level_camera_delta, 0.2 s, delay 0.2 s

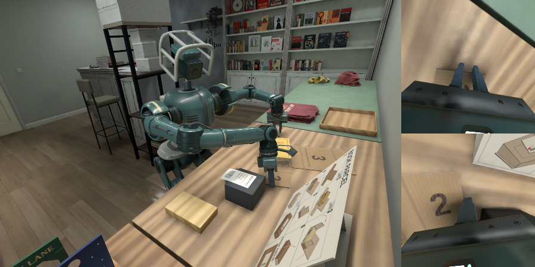R 241 531 628, 8 96 -26, -28 -23 -93, 0. L 432 530 1115, 15 97 17, 92 -7 -38, 20. Base. Camera 546, -3 42 91, 100 8 0

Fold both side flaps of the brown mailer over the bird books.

R500491504501504478500 L498490497488493492500 B500500500
